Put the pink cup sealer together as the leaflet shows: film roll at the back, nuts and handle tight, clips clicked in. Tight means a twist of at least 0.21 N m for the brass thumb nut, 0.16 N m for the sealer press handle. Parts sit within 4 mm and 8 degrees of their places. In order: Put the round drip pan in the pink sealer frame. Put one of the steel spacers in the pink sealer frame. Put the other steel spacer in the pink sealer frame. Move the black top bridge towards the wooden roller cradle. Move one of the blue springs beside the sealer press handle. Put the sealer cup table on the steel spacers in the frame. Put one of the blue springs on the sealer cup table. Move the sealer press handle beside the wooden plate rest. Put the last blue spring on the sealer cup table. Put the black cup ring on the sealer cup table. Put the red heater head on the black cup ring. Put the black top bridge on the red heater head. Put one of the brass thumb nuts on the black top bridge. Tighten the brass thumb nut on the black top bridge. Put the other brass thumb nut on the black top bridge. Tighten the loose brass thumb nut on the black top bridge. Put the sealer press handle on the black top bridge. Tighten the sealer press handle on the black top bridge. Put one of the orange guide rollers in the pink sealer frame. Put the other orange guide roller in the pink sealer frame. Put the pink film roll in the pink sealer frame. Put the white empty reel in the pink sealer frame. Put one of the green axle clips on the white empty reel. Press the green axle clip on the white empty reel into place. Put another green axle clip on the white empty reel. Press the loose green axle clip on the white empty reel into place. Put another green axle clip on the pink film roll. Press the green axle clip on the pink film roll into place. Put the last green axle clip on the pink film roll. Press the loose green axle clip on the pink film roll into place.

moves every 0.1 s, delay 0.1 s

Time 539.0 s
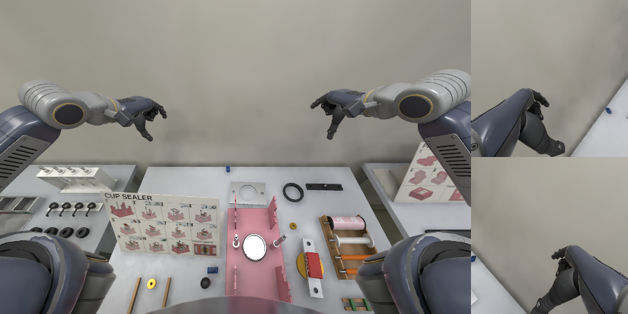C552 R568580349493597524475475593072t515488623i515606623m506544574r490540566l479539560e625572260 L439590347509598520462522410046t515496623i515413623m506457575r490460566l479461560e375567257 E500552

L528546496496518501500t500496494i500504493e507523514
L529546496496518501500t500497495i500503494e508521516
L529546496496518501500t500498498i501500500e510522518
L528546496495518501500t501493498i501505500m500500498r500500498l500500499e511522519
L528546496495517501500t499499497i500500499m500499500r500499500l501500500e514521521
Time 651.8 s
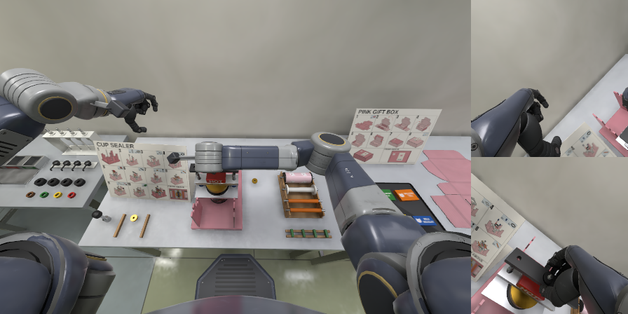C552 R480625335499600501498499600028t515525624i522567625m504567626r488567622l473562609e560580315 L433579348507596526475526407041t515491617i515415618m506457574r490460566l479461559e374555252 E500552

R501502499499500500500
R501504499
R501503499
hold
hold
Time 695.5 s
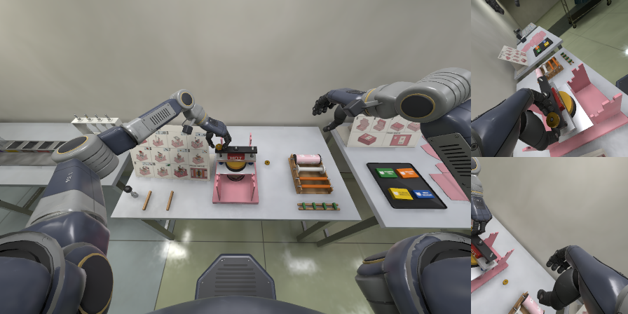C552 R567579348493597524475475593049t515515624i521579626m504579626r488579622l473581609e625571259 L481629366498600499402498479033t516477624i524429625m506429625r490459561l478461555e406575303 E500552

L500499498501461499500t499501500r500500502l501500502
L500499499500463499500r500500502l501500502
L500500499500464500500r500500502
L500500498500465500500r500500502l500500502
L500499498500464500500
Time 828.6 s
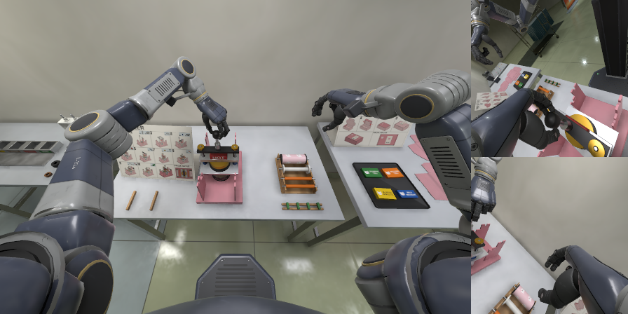C552 R567580348493597525475474593043t514518625i524575625m506576625r490540566l479539560e622579262 L480610365500600503406499535035t515478624i524428625m506428625r490458558l478459552e418565311 E500552

L499499497501449499500t500501500r500501504l501501505
L500499498501449499500e462491477
L501499498500454499500t500499500r500500502l501500502e473477483
L500499499500459499500t500499500r500500502l500500502
L500499499501461500500r500500502
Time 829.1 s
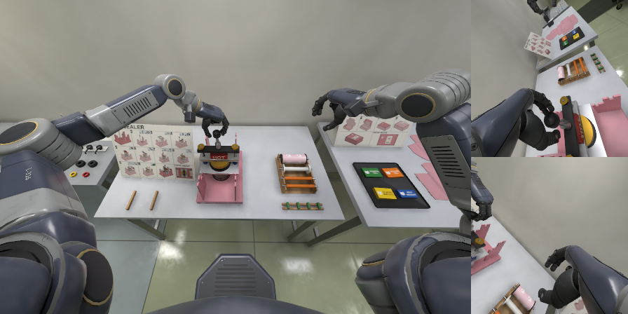C552 R568579349493597525475474593043t514518625i524575625m506576625r490540566l479539560e623578263 L480609365498600502414499449036t515479624i524428625m506428625r490459563l479461557e400557301 E500552

L500499499501463500500r500500502l500500502
L500499498500464499500r500500502e510461502
L501499498500464499500
L500499499500461500500r500501501
L500500499500458500500e528483514
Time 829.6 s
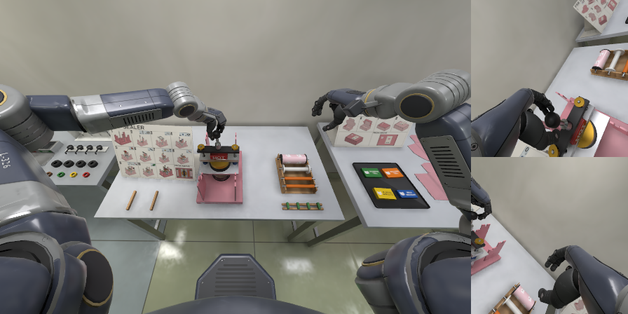C552 R568580349493597525475474593043t514518625i524575625m506576625r490540566l479539560e623579263 L480610365497600501467499406035t515478624i524428625m506428625r490459565l478461559e405541302 E500552

L501499500500454499500
L500499500500450500500e542493520
L500500499500448500500
L500499499500447500500e549504519
L500500498499455500500
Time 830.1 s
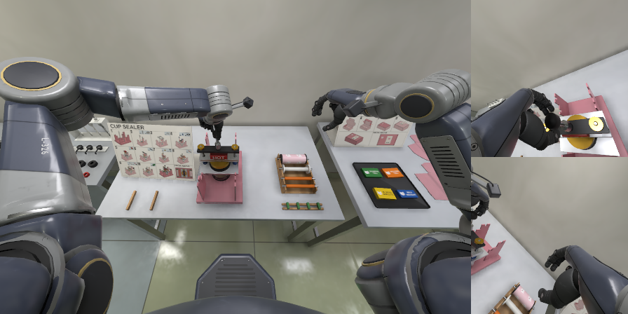C552 R567579349493597525475474593043t514518625i524575625m506576625r490540566l479539560e622579263 L480610365498600499556500417035t515478624i524428625m506428625r490460566l478461559e427538312 E500552

L500500498499466501500
L499501497499479501500
hold
L498499498
hold
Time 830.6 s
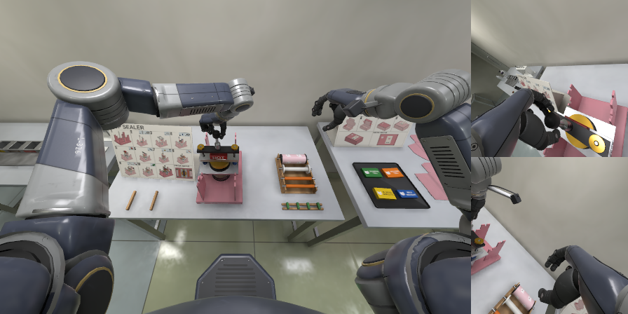C552 R567580348493597525475474593043t514518625i524575625m506576625r490540566l479539560e622579262 L480610365498600498580500440035t515478624i524428625m506428625r490460566l478461559e435541314 E500552

hold
Le498506501
Le496516503
Le495524504
Le495524503
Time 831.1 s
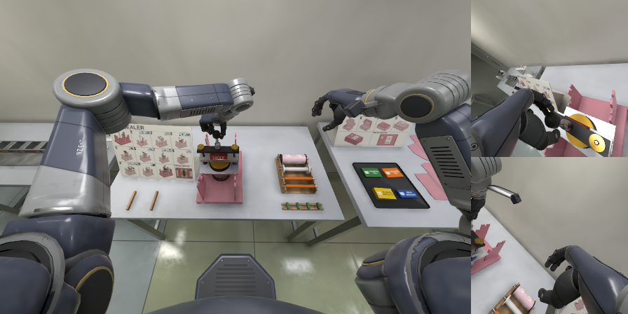C552 R567580349493597525475474593043t514518625i524575625m506576625r490540566l479539560e622579262 L481610365498600497580500440035t515478624i524428625m506428625r490460566l478461559e434546315 E500552

Le497520502
L499500499
hold
hold
hold
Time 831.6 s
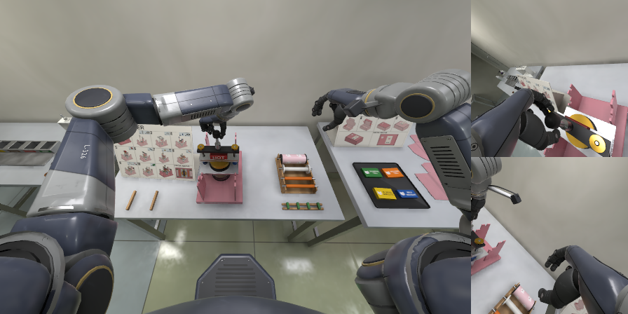C552 R567579348493597525475474593043t514518625i524575625m506576625r490540566l479539560e622579262 L481610365498600497580500440035t515478624i524428625m506428625r490460566l478461559e433551316 E500552

hold
Lt500493500i500506500m500506500
L499499499500502499500t500497500i500504500m500503500
L499499499500503499500t500491498i500504499m500504499r500499499l501500499
L499499499500506500500t501481495i499509498m500509497r500500497l501500498
L499499499500516500500t503470489i498514496m499514495l501500497
L498499499501527500500i498514496m499514495r500500497
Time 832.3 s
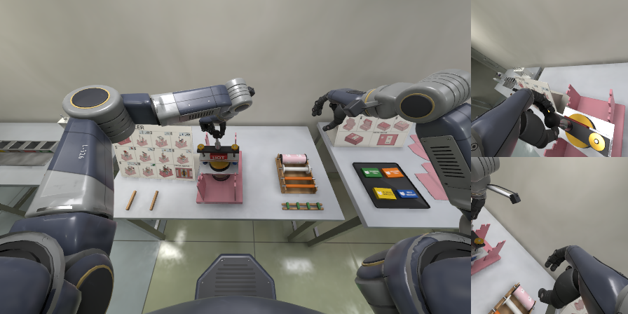C552 R567579348493597525475474593043t514518625i524575625m506576625r490540566l479539560e622579262 L481610365498600497574500433024t515472624i524433625m506433625r490460564l479461558e429551315 E500552

L498499499501539500500t503471489i498515496m499514495r500500497l501500497e463496488
L498499499500548500500r500500497e456496483
L498500499500552500500r500500497l500500498
L498500499500552499500t502471489r500499497l500500498e457505477
L499500499500548499500e466503479
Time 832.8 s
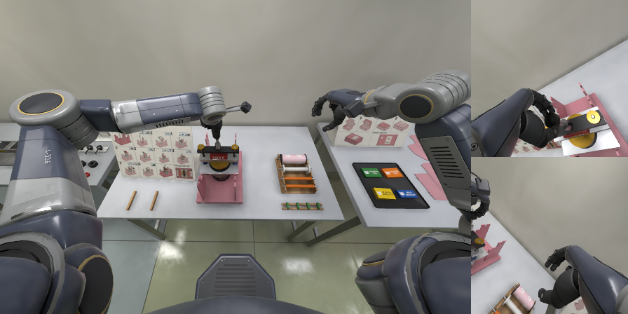C552 R567580349493597525475474593043t514518625i524575625m506576625r490540566l479539560e622579263 L481610365496600500502500400023t516471624i523433625m505434625r490460560l479461554e408551306 E500552

L499500499500543499500r500499498l500499498e475504483
L499500499500540499500
L499500499500539500500
L499500499500538500500t501471489r499499499l500499499
L499500499500539499500
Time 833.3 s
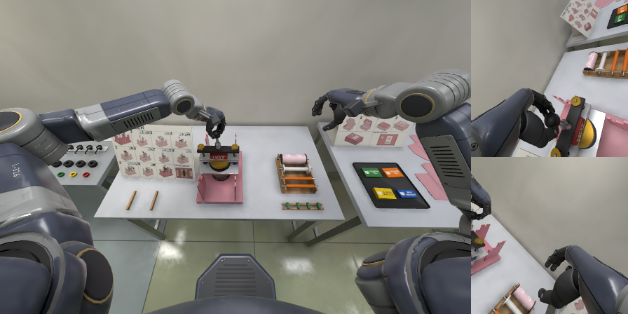C552 R568579349493597525475474593043t514518625i524575625m506576625r490540566l479539560e623579263 L480610365497600502430499428023t516471624i523433625m505434625r490459557l479460552e399558300 E500552

L499500499500541499500e509519507
L499500499500543500500r500499499l500499499
L499500500501547501500e529512519
L499500500501551500500
L499500499500553500500e550497526
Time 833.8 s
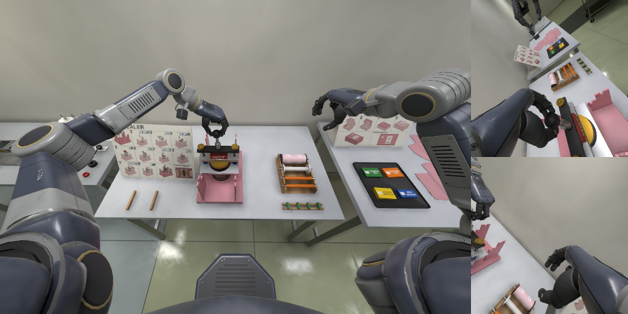C552 R568580349493597525475474593043t514518625i524575625m506576625r490540566l479539560e622579262 L480610365500600503400500502022t515471624i523433625m505434625r490458556l478458551e411567308 E500552

L499500499500551500500
L500500499500541501500
L500500499501529501500
L499500498501515501500
hold
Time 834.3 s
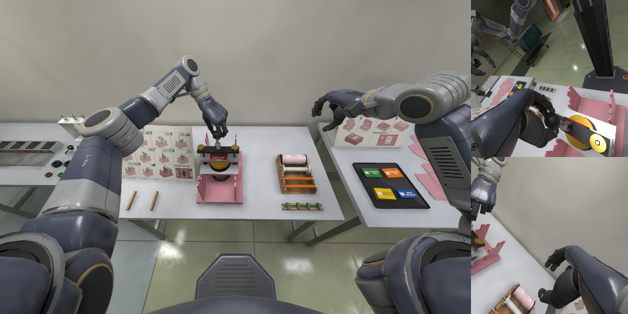C552 R567580348493597525475474593043t514518625i524575625m506576625r490540566l479539560e622579262 L480610365503600502427501569022t515471624i523433625m505434625r490458556l478458551e433563316 E500552

hold
Lt501480493i499511497m501509496
L500500498500499501500t500494498i500503499m500503499
L499500498500497500500t500501500i500499500m500499500
L499499499501493500500t500502500i500497500m499498500
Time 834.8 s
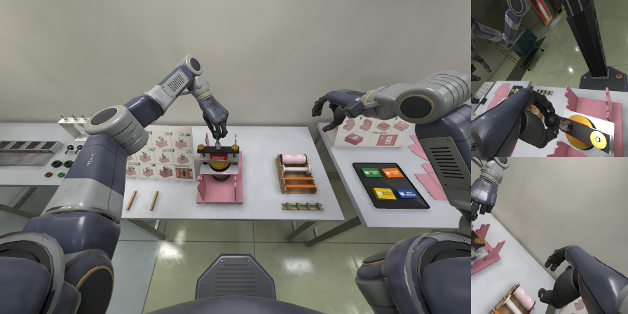C552 R567580348493597525475474593043t514518625i524575625m506576625r490540566l479539560e622579262 L480610365502600502428500569024t515473624i524433625m505434625r490458556l478458551e432563316 E500552

L499499499501483500500t500502500i500496500m500496500e478501496
L499500499500472500500t500504500i500495500m500496500
L498500498500461500500t500505500r500502503l500501501
L498499498501452500500t500503500i500499500m501498500r500502506l501502505e450508477
L498499498501449499500r500501505l501503505e453499475
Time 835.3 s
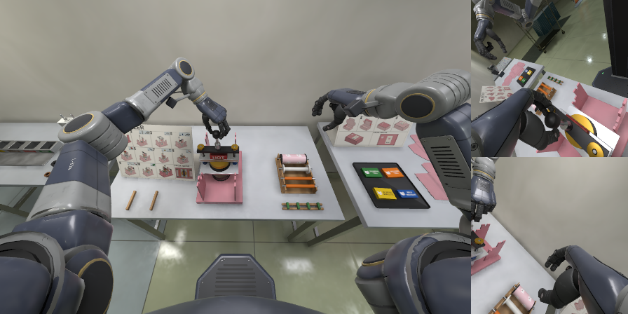C552 R567579348493597525475474593043t514518625i524575625m506576625r490540566l479539560e622579262 L480610365499600503403499526035t515478624i524427625m505429625r490459557l478459551e412565308 E500552

L499498498501450499500r500500503l501501506
L500498498500454499500r500500502e474478483
L501499499500458499500r500500502
L500500499501461499500r500500502l500500502
L500500498501462499500r500500502e501465497
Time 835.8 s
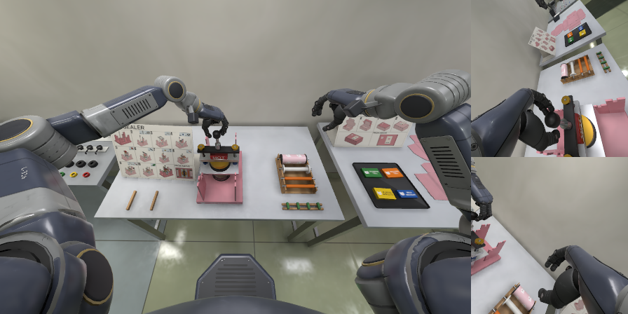C552 R568580349493597525475474593043t514518625i524575625m506576625r490540566l479539560e623579263 L480610365498600502418499443036t514479624i524428625m506428625r490460563l479460558e400554300 E500552

L500499498500463499500r500500502e510469503
L501499498500463500500r500500502e514485508
L501499499500460500500
L500499500500458500500
L500499500500454500500e534491519
